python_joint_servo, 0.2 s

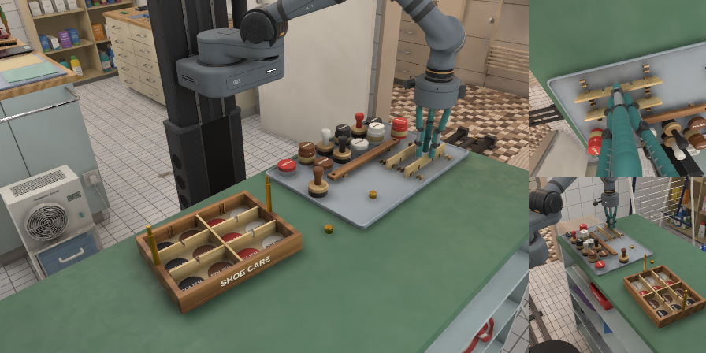R joints -15 -11 56 77 -14 55 -19, 616 241 50, -1 0 -100, 51 -86 -1, 21. Torso joints 821. Base. Camera 1103 -699 602, -66 53 -53, 65 76 -5
arm.servo_j([-0.265, -0.190, 0.981, 1.342, -0.249, 0.962, -0.336])
arm.gripper.move(0.021)
torso.move(0.821)
base.move(0.000, 0.000, 0.000)

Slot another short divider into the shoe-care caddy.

arm.servo_j([-0.265, -0.190, 1.005, 1.344, -0.238, 0.928, -0.326])
